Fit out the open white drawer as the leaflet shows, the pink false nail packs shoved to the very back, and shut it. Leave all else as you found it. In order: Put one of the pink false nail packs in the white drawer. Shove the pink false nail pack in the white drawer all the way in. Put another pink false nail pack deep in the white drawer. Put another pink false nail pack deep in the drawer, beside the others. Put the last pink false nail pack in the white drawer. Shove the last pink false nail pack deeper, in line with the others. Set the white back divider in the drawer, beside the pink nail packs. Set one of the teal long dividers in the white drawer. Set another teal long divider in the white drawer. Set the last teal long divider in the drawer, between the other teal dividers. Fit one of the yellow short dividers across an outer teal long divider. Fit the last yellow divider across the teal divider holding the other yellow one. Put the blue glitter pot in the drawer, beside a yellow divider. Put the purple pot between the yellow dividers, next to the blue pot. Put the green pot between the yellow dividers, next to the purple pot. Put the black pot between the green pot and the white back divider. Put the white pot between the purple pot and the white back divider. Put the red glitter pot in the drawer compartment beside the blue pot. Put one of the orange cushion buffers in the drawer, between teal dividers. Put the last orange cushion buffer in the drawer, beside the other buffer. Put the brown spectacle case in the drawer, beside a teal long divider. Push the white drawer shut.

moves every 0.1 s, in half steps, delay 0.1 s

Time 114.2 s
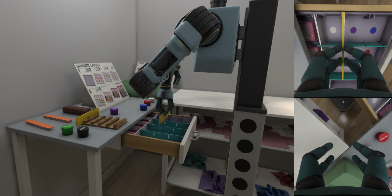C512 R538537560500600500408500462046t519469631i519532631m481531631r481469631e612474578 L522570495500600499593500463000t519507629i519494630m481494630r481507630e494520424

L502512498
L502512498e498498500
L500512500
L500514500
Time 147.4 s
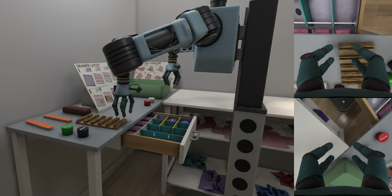C512 R538537560500600500408500462046t519469631i519532631m481531631r481469631e612473578 L467559458500600501463501407046t519531631i519469631m481469631r481531631e479496384

L379476414
L377476416
L377476416
L379478416e497478492
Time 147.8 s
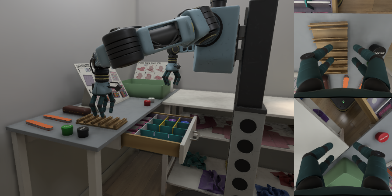C512 R538537560500600500408500462046t519469631i519532631m481531631r481469631e612473578 L446555444501600500463501407046t519531631i519469631m481469631r481531631e480491376

L382478418e492478501
L384478419
L400480431
L423484447
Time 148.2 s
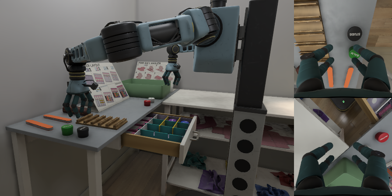C512 R538537560500600500408500462046t519469631i519532631m481531631r481469631e612474578 L426551430501600501463501407046t519531631i519469631m481469631r481531631e479487376

L452490467
L477494483
hold
hold
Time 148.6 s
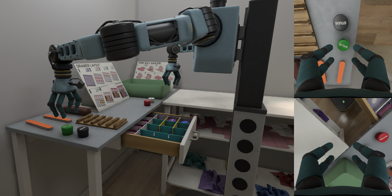C512 R538537560500600500408500462046t519469631i519532631m481531631r481469631e612474578 L417550425500600500463501407046t519531631i519469631m481469631r481531631e478486378

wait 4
L502500502
hold
hold
hold
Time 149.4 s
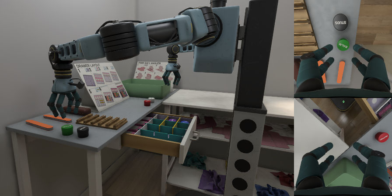C512 R538537560500600500408500462046t519469631i519532631m481531631r481469631e612474578 L417550425500600500463500407046t519531631i519469631m481469631r481531631e478486378

L504510497
L504524497
L504542497
L502554498t500496500i500504500m500504500r500496500
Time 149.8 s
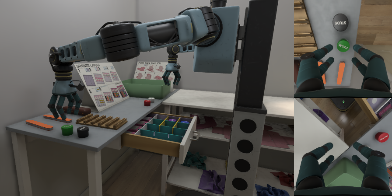C512 R538537560500600500408500462046t519469631i519532631m481531631r481469631e612474578 L417552425500600500463500407046t519531631i519469631m481469631r481531631e478487378

L502556498t500497500
L502550498t500496500
L502540498t500497500i500504500m500504500r500496500
L502530498t500495500i500504500m500504500r500496500
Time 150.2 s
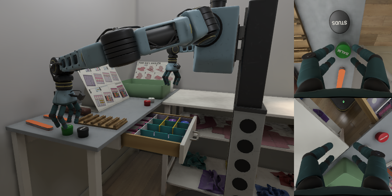C512 R538537560500600500408500462046t519469631i519532631m481531631r481469631e612474578 L417562425500600500463500407039t519528631i519472631m481472631r481528631e478490380

L502518500t500495500i500504500m500504500r500496500
Lt500495500i500504500m500504500r500496500
Lt500495500i500504500m500504500r500496500
Lt500497500i500504500m500504500r500496500
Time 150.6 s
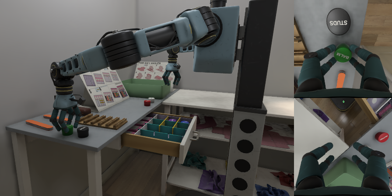C512 R538537560500600500408500462046t519469631i519532631m481531631r481469631e612474578 L417565424500600500463500407029t519522631i519477631m481477631r481523631e478492381

Li500501500m500502500r500498500
Lt500496498i500506498m500507498r500494498
Lt500493498i500510497m500511497r500490497
L502496500t500494498r500490497
L502482500m500510497r500490497
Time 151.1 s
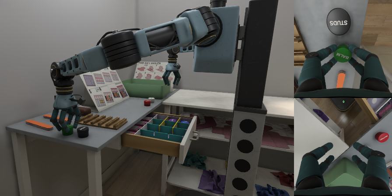C512 R538537560500600500408500462046t519469631i519532631m481531631r481469631e612474578 L417565425500600500463500407023t519519630i519479630m481478631r481521630e478492381

L502462500m500510497
L511444502t500495498
L524436510r500490497
L559452529t500494498i500509497m500511496
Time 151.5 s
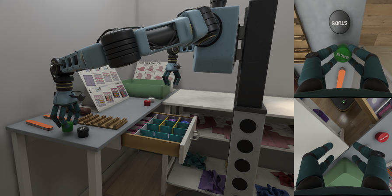C512 R538537560500600500408500462046t519469631i519532631m481531631r481469631e612474578 L418560425500600500463500407022t519519630i519480630m481479631r481521630e478490380

L595476550r500489496e511488470
L621496564
L635504570
L639506571
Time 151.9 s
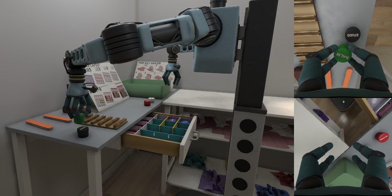C512 R538537560500600500408500462046t519469631i519532631m481531631r481469631e612474578 L430554432499600500463499407022t519518630i519480630m481479630r481520630e480488374

L639508573
L639508573
L639508573
L641508573
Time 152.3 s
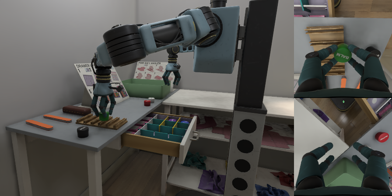C512 R538537560500600500408500462046t519469631i519532631m481531631r481469631e612474578 L453556444499600500463499407022t519518630i519480630m481479630r481520630e482490373

L641508573e487530547
L639508573e485532559
L639508573
L639508573
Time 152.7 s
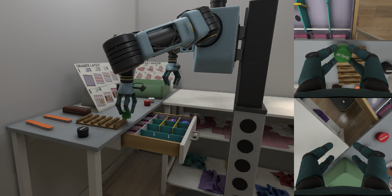C512 R538537560500600500408500462046t519469631i519532631m481531631r481469631e612474578 L476557456499600500463499407022t519518630i519480630m481479630r481520630e480495380

L639506573
L637506571
L637506571
L637508571
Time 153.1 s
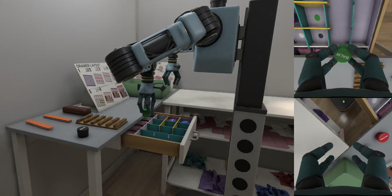C512 R538537560500600500408500462046t519469631i519532631m481531631r481469631e612474578 L500558469499600500463499407022t519518630i519480630m481479630r481520630e479503395

L630512568
L606530554
L575550537
L543560517
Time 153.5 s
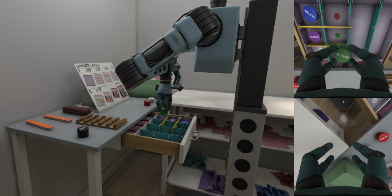C512 R538537560500600500408500462046t519469631i519532631m481531631r481469631e612474578 L519560479499600499463499407022t519518630i519480630m481479630r481520630e484512415

L519558505
L506538499
hold
L500506498
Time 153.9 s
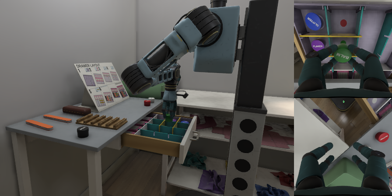C512 R538537560500600500408500462046t519469631i519532631m481531631r481469631e612474578 L527570483500600500463500407022t519518630i519480630m481479630r481520630e487516418

hold
hold
hold
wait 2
L499498496
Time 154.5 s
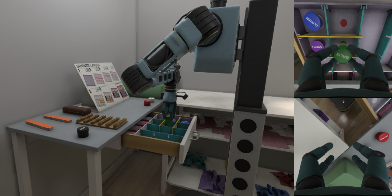C512 R538537560500600500408500462046t519469631i519532631m481531631r481469631e612474578 L527571483500600500463500407022t519518630i519480630m481479630r481520630e487516417

hold
hold
hold
L500514498
L500532498
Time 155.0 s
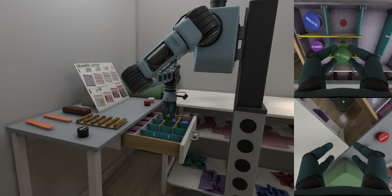C512 R538537560500600500408500462046t519469631i519532631m481531631r481469631e612474578 L526571483500600500463500407022t519518630i519480630m481479630r481520630e487516417

L501548496
L501556496
L502550498
L502538498t499496499i501507498m501509497r501492498
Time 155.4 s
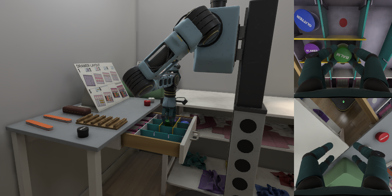C512 R538537560500600500408500462046t519469631i519532631m481531631r481469631e612474578 L526578483500600500463500407022t519518630i519480630m481479630r481520630e489517416

L500522498t500499499i500502499m500503499r500497499
Lt500501500i500499500m500499500r500501500
Lt500503500i500497500m500497500r500503500
hold
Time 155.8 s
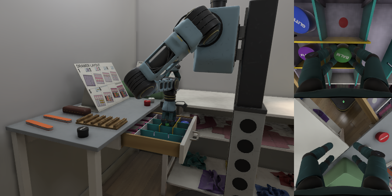C512 R538537560500600500408500462046t519469631i519532631m481531631r481469631e612474578 L526583483500600500463500407025t519520630i519479630m481478630r481522630e490519416

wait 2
Lt500502500
Lt500502501i500499501
Lt500502501i500498501m500499501r500501501
Lt500502501
hold
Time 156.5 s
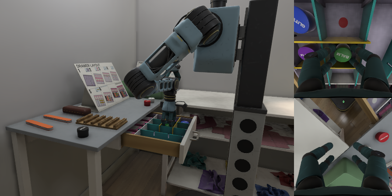C512 R538537560500600500408500462046t519469631i519532631m481531631r481469631e612474578 L526583483500600500463500407033t519525631i519476631m481475631r481525631e490519416

hold
L502484498
L497468496e488486502
L481452485
L459444470t500506500i500494500m500495500r500506500
L431448450i500493500m500494500r500507500
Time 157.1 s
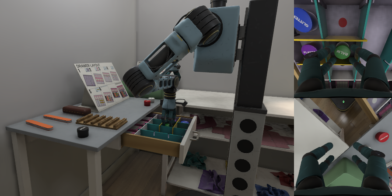C512 R538537560500600500408500462046t519469631i519532631m481531631r481469631e612473578 L525579482500600500463500407033t519525631i519475631m481475631r481525631e488517415

L408454434r500506500
L395460424
L388460421
L388462419
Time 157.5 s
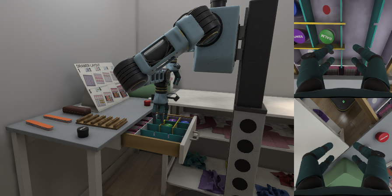C512 R538537560500600500408500462046t519469631i519532631m481531631r481469631e612473578 L512571473500600501463501407045t519530631i519469631m481470631r481530631e482510402

L388460421
L386462419
L388462421
L386462419
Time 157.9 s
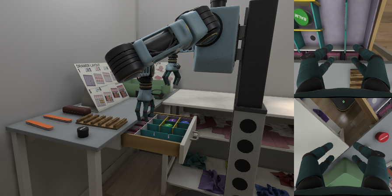C512 R538537560500600500408500462046t519469631i519532631m481531631r481469631e612473578 L493564459500600501463501407046t519531631i519469631m481469631r481531631e480499384

L388462421
L388460419
L388460421
L388460421
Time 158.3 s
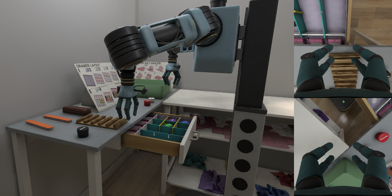C512 R538537560500600500408500462046t519469631i519532631m481531631r481469631e612473578 L473558446500600501463501407046t519531631i519469631m481469631r481531631e483490371

L388462421
L388462421
L388462421
L390464422e501474492
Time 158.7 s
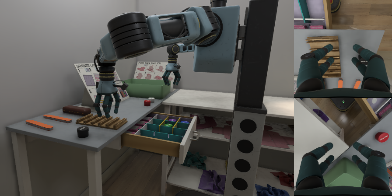C512 R538537560500600500408500462046t519469631i519532631m481531631r481469631e612473578 L454551433500600500463501407046t519531631i519469631m481469631r481531631e486484364

L399470427e498484498
L427494447e495494505
L461518470
L486524488
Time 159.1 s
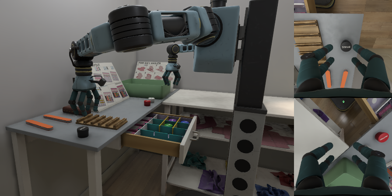C512 R538537560500600500408500462046t519469631i519532631m481531631r481469631e612474578 L437547421501600501463501407046t519531631i519469631m481469631r481531631e486481363

hold
L502506500
hold
hold
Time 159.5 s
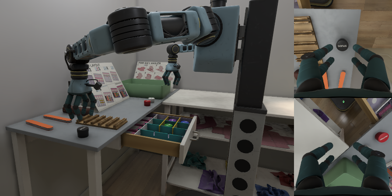C512 R538537560500600500408500462046t519469631i519532631m481531631r481469631e612473578 L434550419500600500463500407046t519531631i519469631m481469631r481531631e486482364

hold
hold
L502498500
hold
L502498502
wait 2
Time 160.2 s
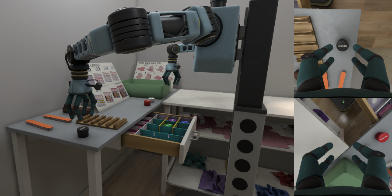C512 R538537560500600500408500462046t519469631i519532631m481531631r481469631e612473578 L435550420500600500463500407046t519531631i519469631m481469631r481531631e486482364

hold
L502510500
L502524500
L502542500
L500554500t500496500i500504500m500504500r500496500
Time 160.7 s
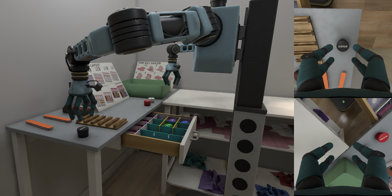C512 R538537560500600500408500462046t519469631i519532631m481531631r481469631e612473578 L435552420500600500463500407046t519531631i519469631m481469631r481531631e486483364

L500556500t500496499i500505499m500506499r500494499
L502550500500498500500t500497500i500504500m500503500r500496500
L502540500t500497499i500505499m500505499r500495499
L504532499t499500500i500501500m500500501r500500501
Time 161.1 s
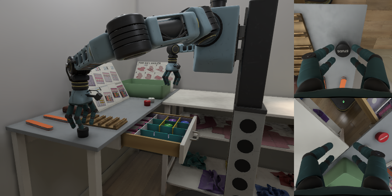C512 R538537560500600500408500462046t519469631i519532631m481531631r481469631e612473578 L434561420500600500463500407039t519527631i519472631m481473631r481527631e485485366

Lm500499500r500501500
hold
Li500499501m500499500
L500500500t501496501i500504501m500505500r500495500
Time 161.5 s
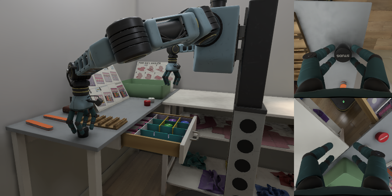C512 R538537560500600500408500462046t519469631i519532631m481531631r481469631e612473578 L435565420500600500464500407037t518527631i519474630m481473631r481527631e485487367

Lt501496500m500505500r500495500
Lt500495500i500505500m500505500
Li500502500m500502500
Lt500496499i500506498m500505499r500495499
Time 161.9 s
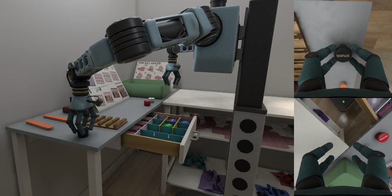C512 R538537560500600500408500462046t519469631i519532631m481531631r481469631e612473578 L434565420500600500464500407030t519523631i519477631m481477631r481523631e485487367

Lt500494498i500510497m500510497r500490497
L502496498t500493498i500511497m500512497r500489497
L502482498i500510497m500511497
L502466500m500510497r500490497
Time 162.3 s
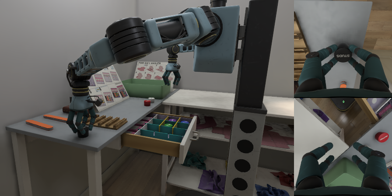C512 R538537560500600500408500462046t519469631i519532631m481531631r481469631e612473578 L434565420500600500464500407024t519520630i519480630m481480631r481521631e485487367

L507446503
L516438512t500494498r500489496
L542450538i500510497m500510496
L571474564m500511496
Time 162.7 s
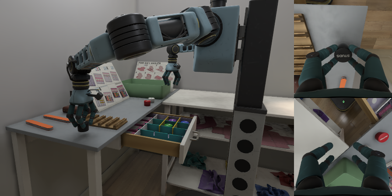C512 R538537560500600500408500462046t519469631i519532631m481531631r481469631e612473578 L435558421500600500464500407024t519520630i519481630m481480631r481520630e486485365

L592494585e488504516
L604504595
L606506597
L609508598
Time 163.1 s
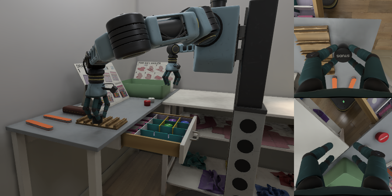C512 R538537560500600500408500462046t519469631i519532631m481531631r481469631e612473578 L448555433499600500464500407023t519520630i519481630m481480630r481520630e484485367

L611508598
L609508598
L609508598
L609508598
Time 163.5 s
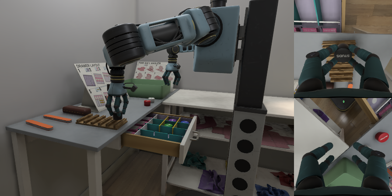C512 R538537560500600501408500462046t519469631i519532631m481531631r481469631e612473578 L467556450500600500464499407023t519520630i519481630m481480630r481520630e481490375

L611508598e479536595
L609506598
L609506598
L609506598
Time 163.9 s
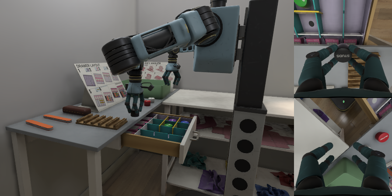C512 R538537560500600501408500462046t519469631i519532631m481531631r481469631e612473578 L485558466500600499464499407023t519520630i519481630m481480630r481520630e477497391

L606508595
L601514589
L580534570
L556554548
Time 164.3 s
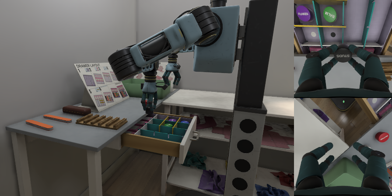C512 R538537560500600500408500462046t519469631i519532631m481531631r481469631e612473578 L503559483500600499464499407023t519520630i519481630m481480630r481520630e478503411

L530562524
L513556508
L502536500
hold
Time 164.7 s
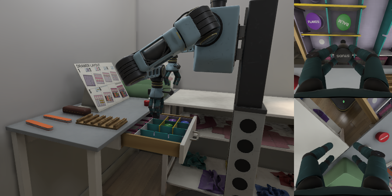C512 R538537560500600500408500462046t519469631i519532631m481531631r481469631e612473578 L510569490500600499464499407023t519520630i519481630m481480630r481520630e482508419

hold
hold
hold
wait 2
L499498496
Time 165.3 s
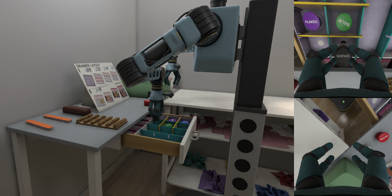C512 R538537560500600500408500462046t519469631i519532631m481531631r481469631e612473578 L510571490500600500464500407023t519520630i519481630m481480630r481520630e483509418

hold
hold
hold
L501516496500502500500
L501532496
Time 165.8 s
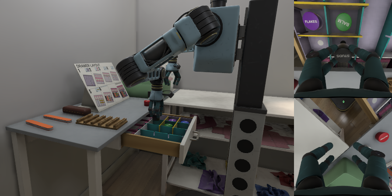C512 R538537560500600500408500462046t519469631i519532631m481531631r481469631e612473578 L510571489500600500464500407023t519520630i519481630m481480630r481520630e483509418

L501548496
L501556496
L501552496e508512501
L501540496t500496499i500508498m500508498r500492498
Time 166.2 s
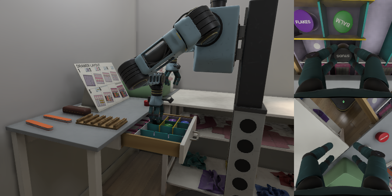C512 R538537560500600500408500462046t519469631i519532631m481531631r481469631e612473578 L510579489500600500463500407023t519520630i519481630m481480630r481520630e484511418

L501524496t500499499i500503499m500503499r500497499
Lt500501500i500499500m500499500r500501500
L500502498t500503500i500497500m500497500r500503500
L500500498t500502500m500498500r500502500
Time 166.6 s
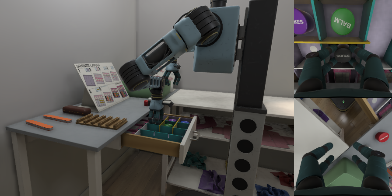C512 R538537560500600500408500462046t519469631i519532631m481531631r481469631e612473578 L510583489500600500463500407026t519521630i519479631m481479631r481522630e485513418

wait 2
Li500499500m500499500
Lt500501500i500498500r500501500
Lt500501501m500498500
Lt500502501
hold
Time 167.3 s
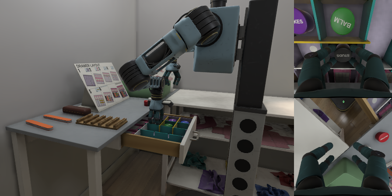C512 R538537560500600500408500462046t519469631i519532631m481531631r481469631e612473578 L510583489500600500463500407032t519524631i519476631m481476631r481524630e485513418

hold
R489502498500492500500 L500484498
R474508500500482500500 L499466496
R447518500500464500500 L489442483502496500500r500501500
R421528502500446500500 L478424465502490500500t500503500i500496500m500497500r500504500
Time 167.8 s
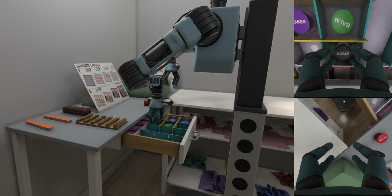C512 R536538561500600500410500456046t519469631i519532631m481531631r481469631e610474579 L510580489500600500463500407033t519525631i519476631m481475631r481524631e484512418

R401536504500430500500 L462412441500484500500
R389540503500422502500 L451408423500478500500
R389540503500422502500 L443406412500476500500
R397536504502428502500 L443406408498474500500
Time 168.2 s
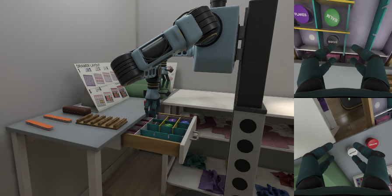C512 R519545562501600499434500425046t519469631i519532631m481531631r481469631e595483580 L503566479500600501472501404039t519527631i519472631m481473631r481527631e480507408

R419528503502442502500 L441406406498474500500
R443518501502460502500 L441406408498474500500
R469510499502478502500 L443408410498474500500e501434403
L446412415498476500500
